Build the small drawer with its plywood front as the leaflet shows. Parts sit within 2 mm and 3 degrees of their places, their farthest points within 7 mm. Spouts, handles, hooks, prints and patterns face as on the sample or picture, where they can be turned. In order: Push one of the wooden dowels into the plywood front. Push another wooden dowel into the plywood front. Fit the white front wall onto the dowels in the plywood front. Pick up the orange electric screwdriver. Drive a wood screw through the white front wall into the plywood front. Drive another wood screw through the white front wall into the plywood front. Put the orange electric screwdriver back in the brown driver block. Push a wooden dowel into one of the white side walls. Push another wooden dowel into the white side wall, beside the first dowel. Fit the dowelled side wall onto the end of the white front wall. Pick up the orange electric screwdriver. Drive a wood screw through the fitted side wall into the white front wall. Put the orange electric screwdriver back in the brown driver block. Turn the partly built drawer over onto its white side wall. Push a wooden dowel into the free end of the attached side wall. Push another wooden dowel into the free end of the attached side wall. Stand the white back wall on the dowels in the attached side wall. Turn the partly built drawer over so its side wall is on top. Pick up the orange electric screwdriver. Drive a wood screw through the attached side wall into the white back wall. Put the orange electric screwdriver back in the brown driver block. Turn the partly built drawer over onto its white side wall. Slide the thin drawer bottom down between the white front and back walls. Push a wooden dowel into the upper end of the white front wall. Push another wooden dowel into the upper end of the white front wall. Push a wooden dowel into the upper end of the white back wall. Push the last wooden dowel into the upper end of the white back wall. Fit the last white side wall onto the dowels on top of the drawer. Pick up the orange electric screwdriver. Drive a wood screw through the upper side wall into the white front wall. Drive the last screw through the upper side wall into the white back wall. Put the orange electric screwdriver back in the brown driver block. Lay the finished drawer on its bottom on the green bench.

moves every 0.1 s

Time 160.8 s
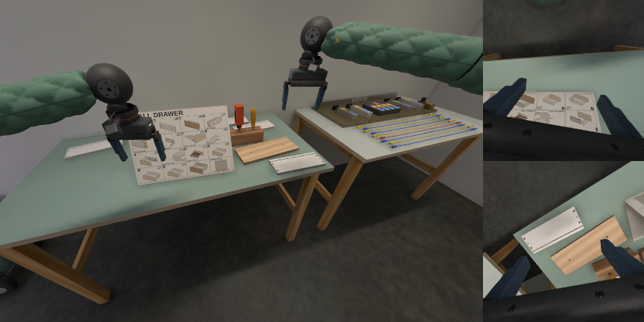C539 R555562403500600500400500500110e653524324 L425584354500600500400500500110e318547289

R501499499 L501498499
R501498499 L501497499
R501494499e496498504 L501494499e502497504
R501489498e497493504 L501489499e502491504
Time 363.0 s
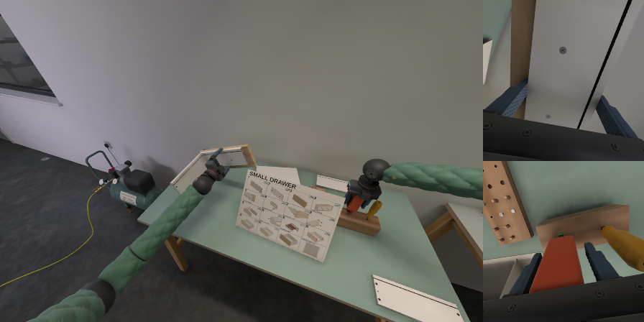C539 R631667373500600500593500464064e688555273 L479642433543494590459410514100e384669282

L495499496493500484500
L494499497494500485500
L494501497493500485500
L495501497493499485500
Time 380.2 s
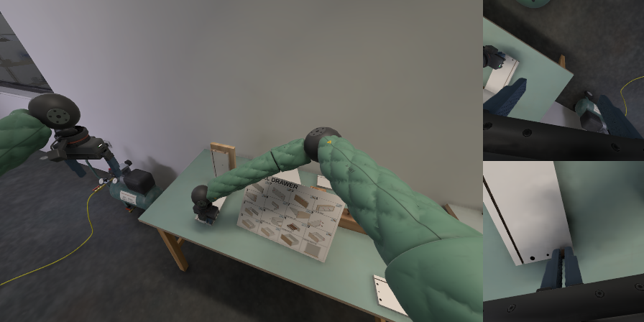C539 R461696369502600506593500464006e569577364 L385599352500600500400500500110e314591259

R501498499500500500511
hold
hold
hold
R501498499
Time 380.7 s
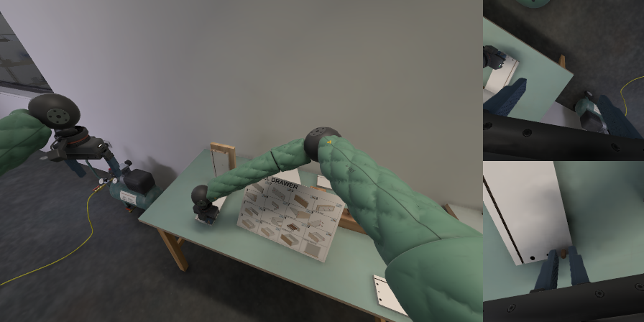C539 R461696370502600506593500464017e569577364 L385599352500600500400500500110e314591259

R500492498
R499487499
R495487501
R492492502
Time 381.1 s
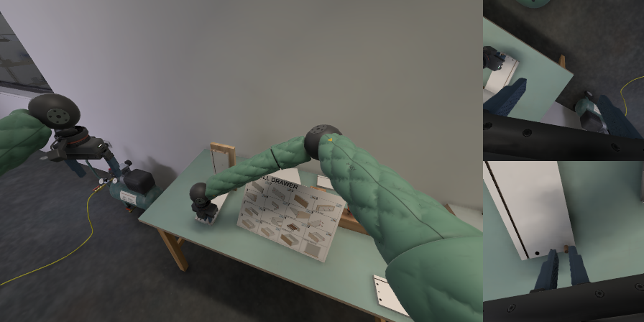C539 R460693370502600506593500464017e569575364 L385599352500600500400500500110e314591259

R493499502
R496505501
R499508500
R501508499
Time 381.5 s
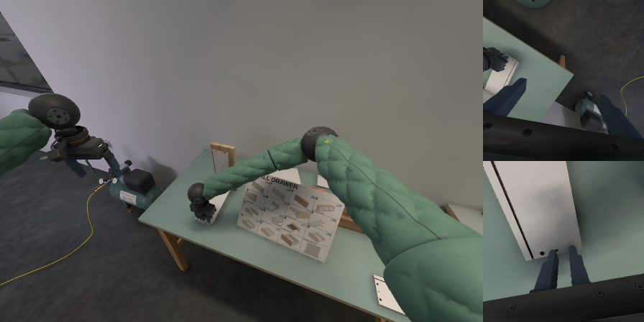C539 R457694371502600506593500464018e567576364 L385599352500600500400500500110e314591259

R502508499
R502509500
hold
hold
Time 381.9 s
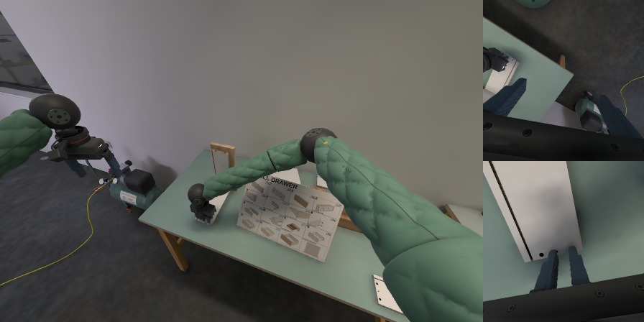C539 R457695371503600506593500464018e566578364 L385600353500600500400500500110e314591260

R502498499
R502489498
R503479498e501487502
R506470498
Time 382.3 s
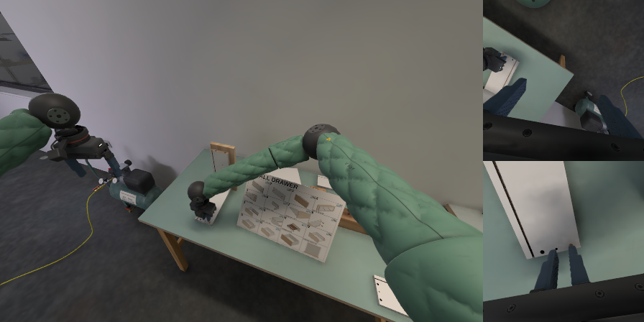C539 R458690370502600506593500464017e567574364 L385599352500600500400500500110e314591259

R516464501
R527461503
R534457506499499500500
R536456506
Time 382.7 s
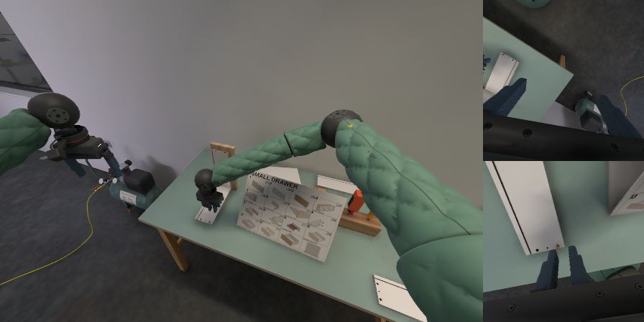C539 R469673373502600506594500465017e579563364 L385599352500600500400500500110e314591260

R537456506499500500500e536472496
R535457506e533472494
R536455507e535472492 Le503505505
R536456505499500500500e534476490
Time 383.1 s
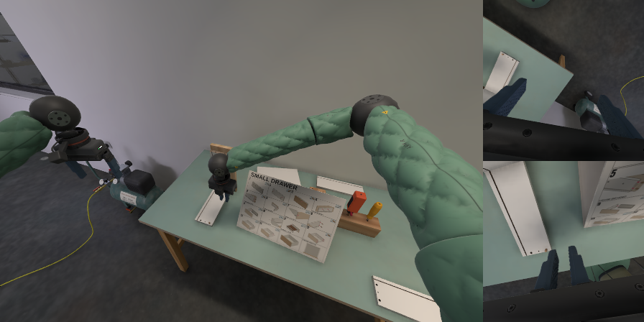C539 R484656376502600505594500465017e595550361 L384600352500600500400500500110e313590258

R537455506e535478488
R536454507e535474486
R537456506
R536456505
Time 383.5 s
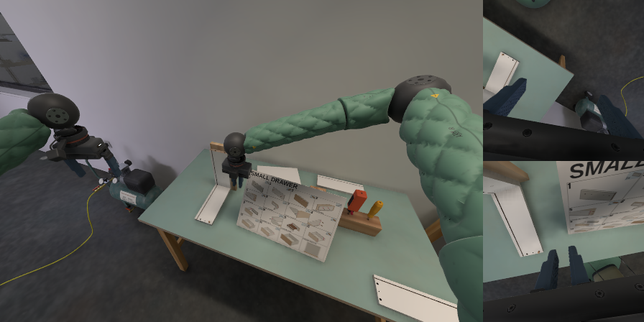C539 R498636378501600505594500465017e612538354 L384599352500600500400500500110e313591259

R536454506499500500500
R536456505
R537456506e529481481
R538457506e530481479
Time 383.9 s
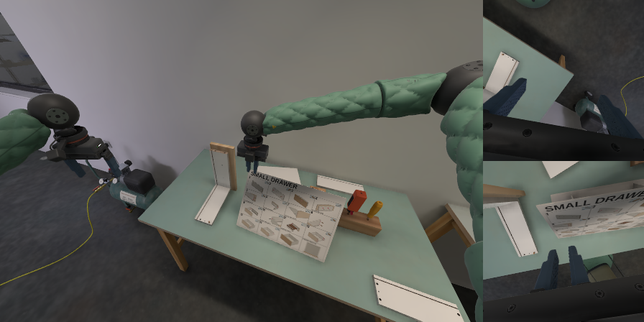C539 R514618381501600504594500465017e628529345 L384599352500600500400500500110e313591259

R542464507499500500500e531488478
R547475508e531497478
R551492510e533505478
R551511509e530514481
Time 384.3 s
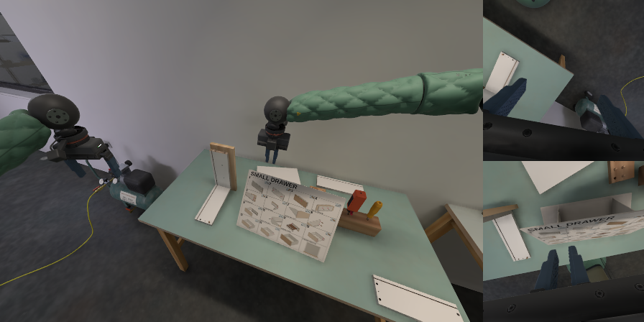C539 R533611386501600503594500465017e643526334 L384599352500600500400500500110e313591259

R546527508499500500500e524520486
R541535507e518522490
R539541506e515524492
R537542506e516524491
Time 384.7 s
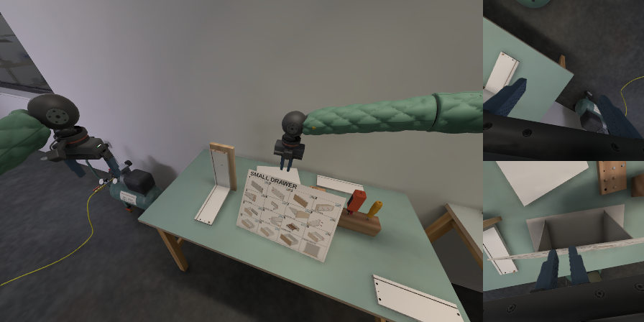C539 R550627389501600502594500465017e653534327 L383599352500600500400500500110e312591259

R538541506500500500500e512524493
R538540506e511523493
R538541506e509522494
R537541506e510522493
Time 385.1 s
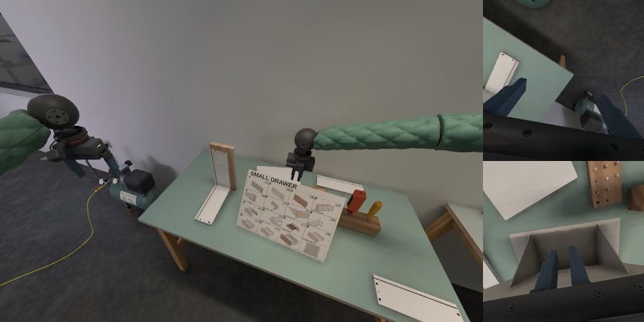C539 R566645392501600501594500465017e660543322 L383599352500600500400500500110e312590259

R537540506500500501500e509521493
R538541506e506521495
R538542506
R537540506500500500500
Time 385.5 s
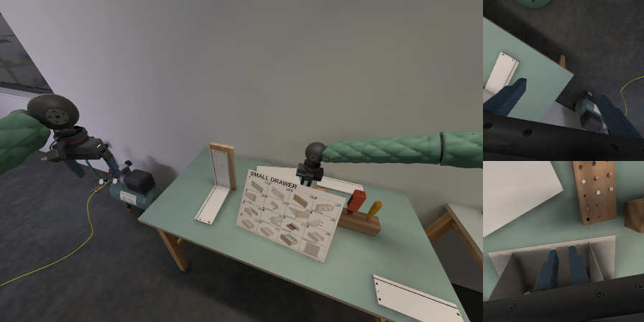C539 R581663395500600501594500465017e665551317 L383599352500600500400500500110e312590259

R538541506
R537541506e500520500
R533537505500500500500e498517502
R528533504e497516503
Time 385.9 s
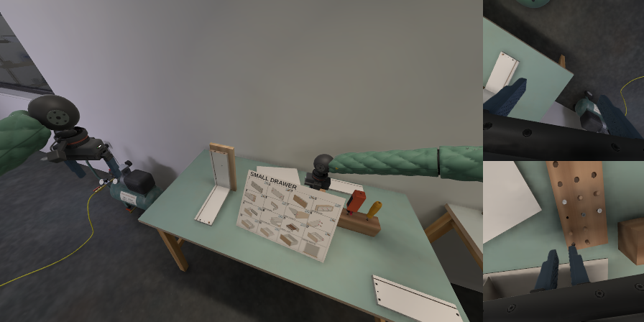C539 R595681398500600500594500465017e667559315 L383600352500600500400500500110e312591258

R518527502e494514507
R508518501e493511508
R502509500
hold
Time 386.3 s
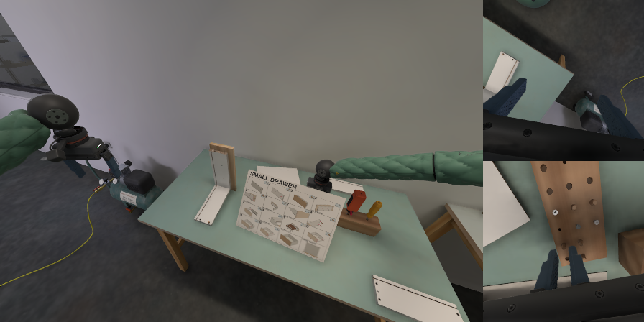C539 R599687398500600500594500465017e666563315 L383600352500600500400500500110e312590258

hold
hold
hold
hold
R500504499
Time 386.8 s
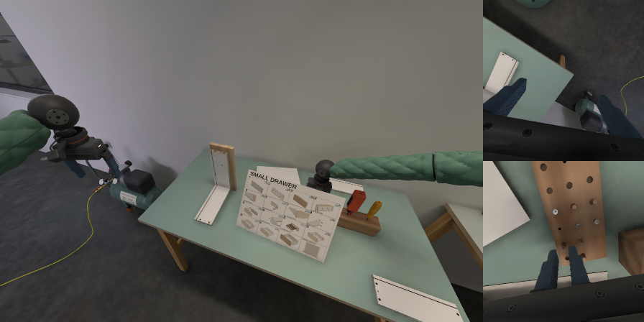C539 R599687399500600500594500465017e666563315 L383600352500600500400500500110e312590259

R500509499499501500500
R500513499
R501513499500500500500
R501511498
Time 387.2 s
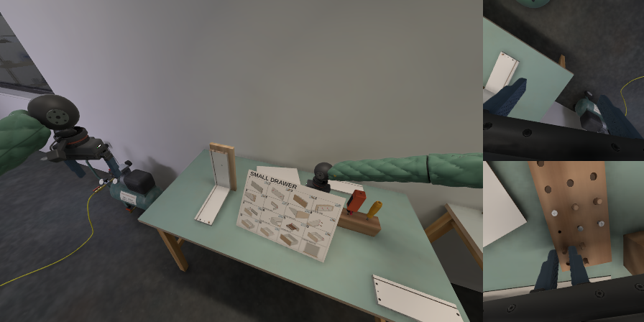C539 R599692398500600499594500465017e665565317 L383600353500600500400500500110e312590258

R501507499
hold
hold
R501499499500500500483
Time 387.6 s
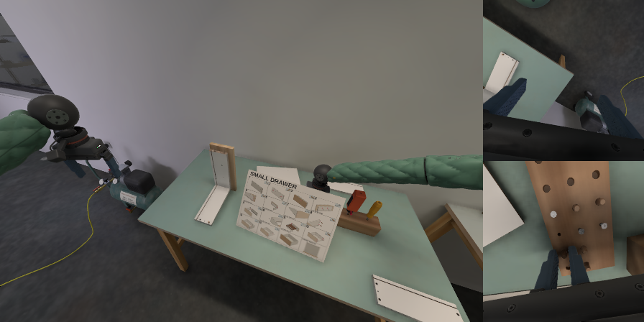C539 R599695398500600500594500465017e664567317 L383600352500600500400500500110e312590258

hold
hold
hold
hold
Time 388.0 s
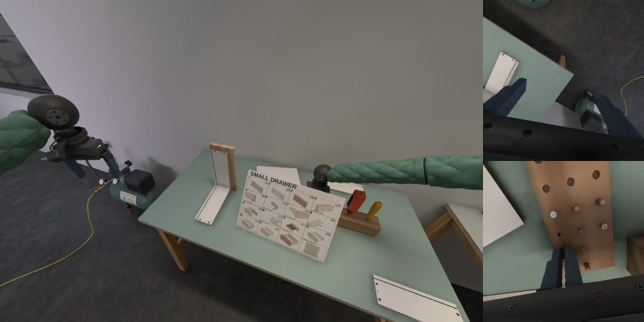C539 R599695398500600499594500465006e664567317 L383600352500600500400500500110e312590258

hold
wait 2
R500491499
R500482499
R499475498
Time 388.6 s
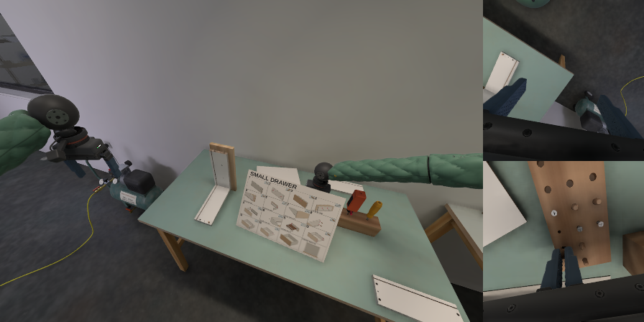C539 R599690398500600500594500465006e665565316 L383600352500600500400500500110e312590258

R496472498e500488501
R487469497e498487503
R477466496e495487507 Le504509508
R469462494500500500500e492485511
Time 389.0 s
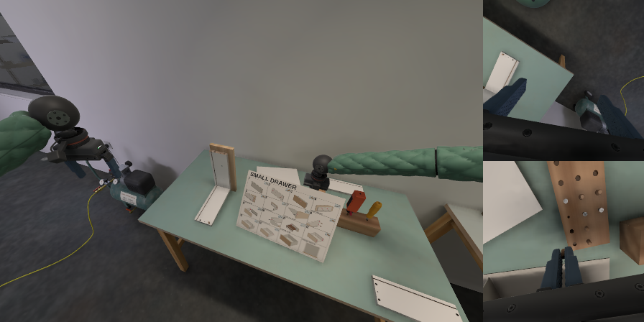C539 R593679398500600500594500465006e666560316 L383600353500600500400500500110e312591258

R465461493
R463456493501500500500
R463458492
R464458492
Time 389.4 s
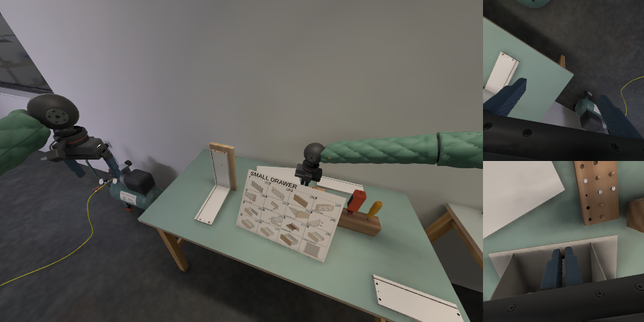C539 R576659394500600501594500465006e664552318 L383599352500600500400500500110e312591259

R464459493e483482517
R464458494500500500500 Le503505507
R463458493
R463458493
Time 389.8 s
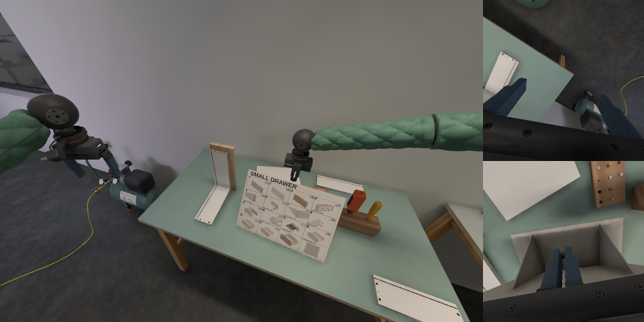C539 R560642392501600501594500465006e659543323 L383599352500600500400500500110e312590259

R464460492500500500500
R464458493
R463457493
R464458493501500500500e476480517
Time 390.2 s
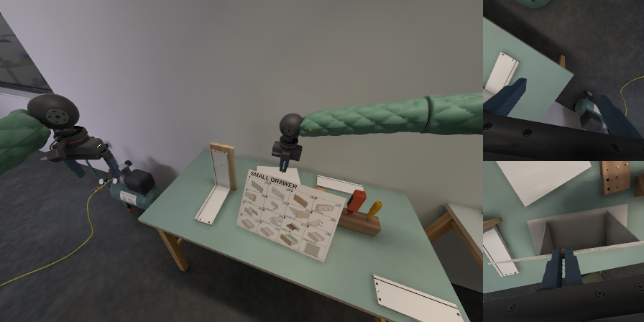C539 R544625390501600502594500465006e652536329 L384599352500600500400500500110e312590259

R463458492e475480517
R461463492e471482519
R457469492e466484522
R454484491500500500500e462490525
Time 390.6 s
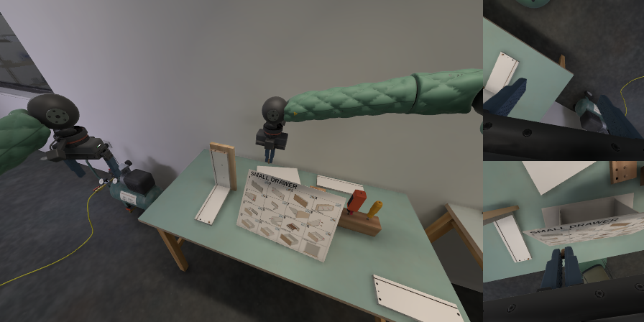C539 R527611387501600503594500465006e641526335 L384599352500600500400500500110e312590259

R451498491 L501498499
R453515491501500500500
R458528492
R461536491
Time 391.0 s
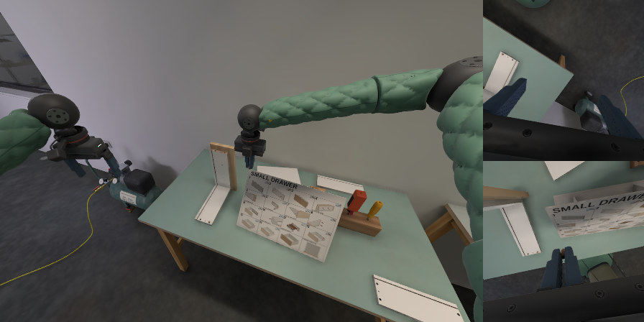C539 R507619383502600503594499465006e625527346 L384599352500600500400500500110e313591259

R463538492e458520525
R464539492
R464538493501500500500
R464539492
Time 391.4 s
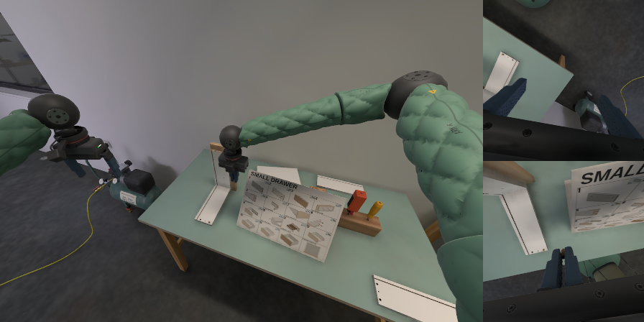C539 R493634381502600503593499465006e609535355 L384599352500600500400500500110e313590259

R464539493
R464539493501500501500
R464540493e455528514
R463539492501500500500
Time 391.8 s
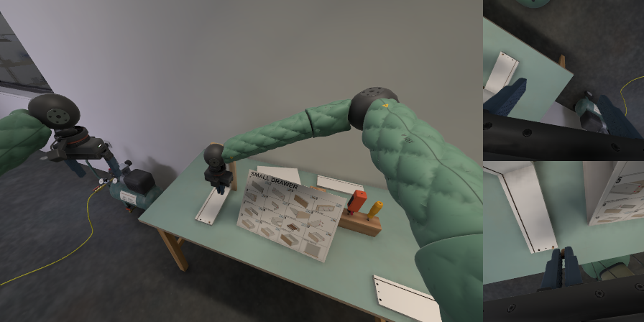C539 R476654378502600504593500464006e593546361 L384600352500600500400500500110e313591259

R464539492
R464539492
R464539493501500501500
R464539493
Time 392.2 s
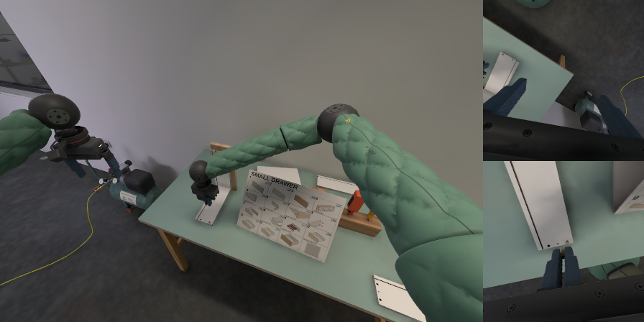C539 R460671376502600504593500464006e575559365 L385600352500600500400500500110e314591259

R465538493502500500500
R471535494e459529499
R478531496e466525498
R488525498e480524497
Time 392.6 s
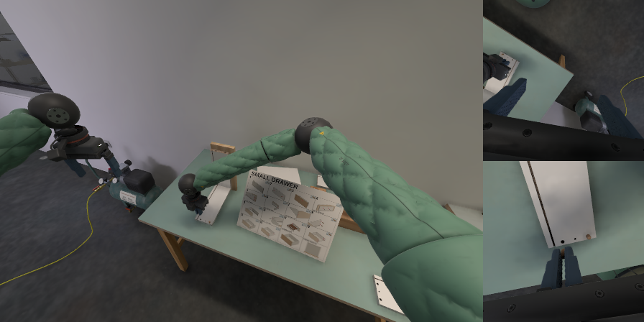C539 R449685374503600506593500464006e560569365 L385599352500600500400500500110e314591259

R498519499e490521497
R502509500e495513498
R502503499e494507499
hold
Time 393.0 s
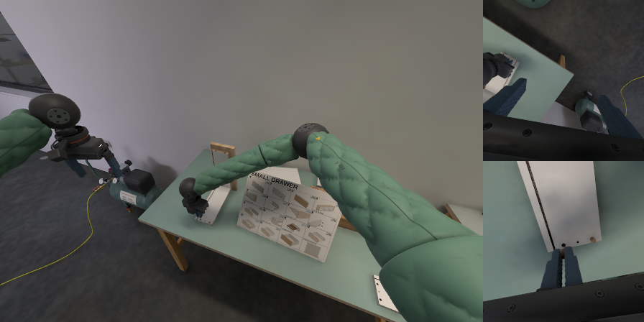C539 R448690374502600506593500464006e558574364 L385599352500600500400500500110e314591259

hold
hold
hold
hold
hold
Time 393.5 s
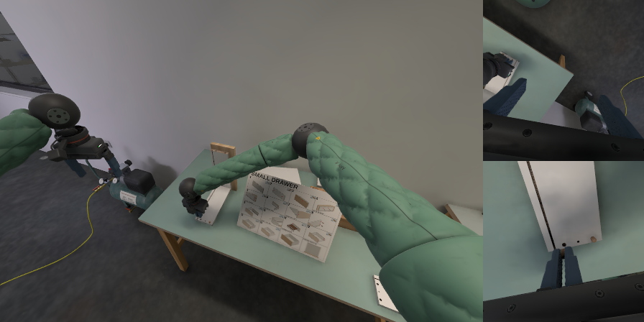C539 R448690374502600506593500464006e558573364 L385599352500600500400500500110e314591259

hold
R502498499
hold
R501498499
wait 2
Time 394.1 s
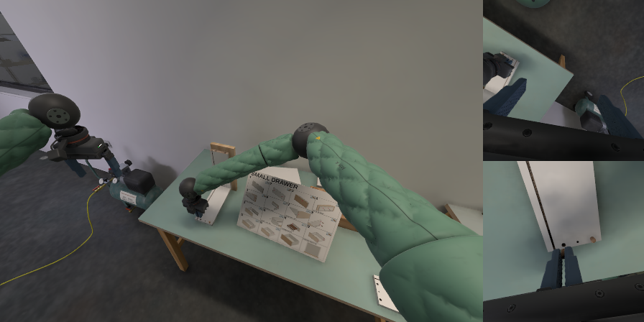C539 R449690374502600506593500464006e559573364 L385599352500600500400500500110e314591259

R501504499
R501509499
R501511499
R500510500
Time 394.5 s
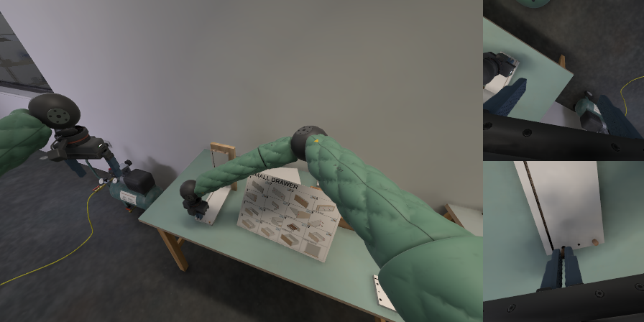C539 R448694374502600506593500464006e558576364 L385599352500600500400500500110e314591259

R501507500
R501504499
R502503499
R501503499
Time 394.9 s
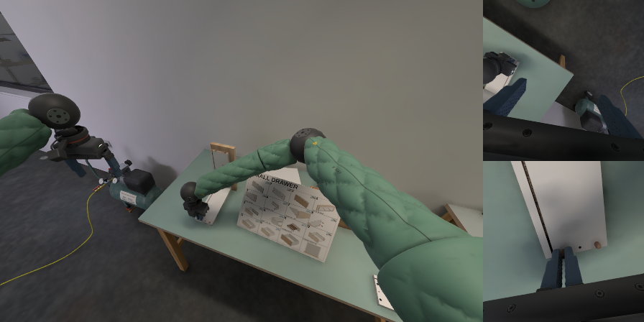C539 R448696374502600506593500464006e557578363 L385599352500600500400500500110e314591259

hold
hold
hold
R501500499500499500511
hold
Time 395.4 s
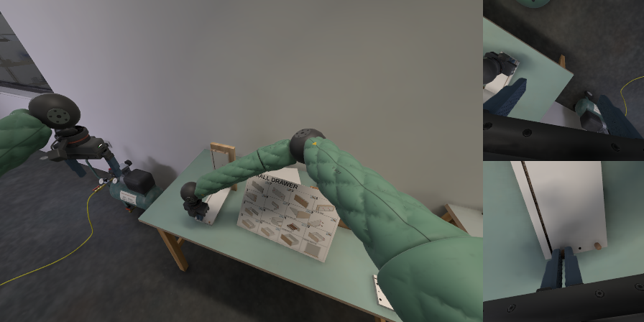C539 R448696374502600506594500465014e557578364 L385599352500600500400500500110e314591259

hold
hold
R501494499
R501488499
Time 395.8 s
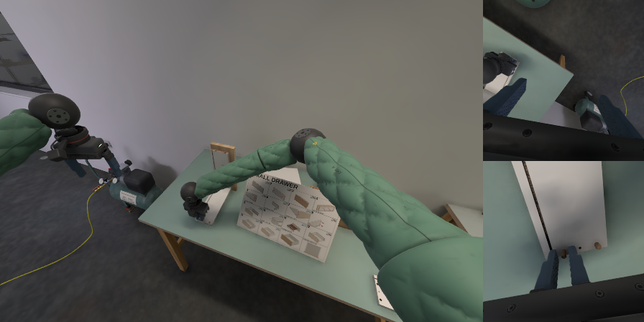C539 R448696374502600506594500465017e557578363 L385599352500600500400500500110e314591259

R504485498
R508487496
R509494495
R507501497
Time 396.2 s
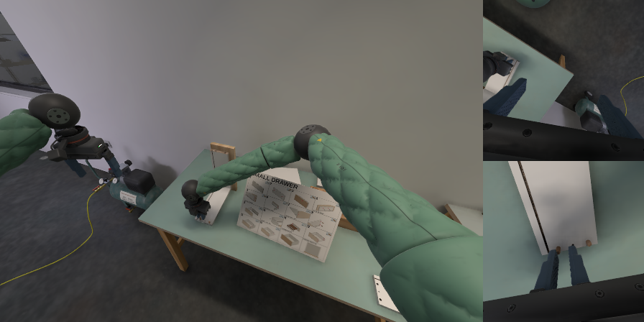C539 R451692373502600506594500465017e560575364 L385599352500600500400500500110e314591259

R505506498
R503508499
R501508499
R501508500
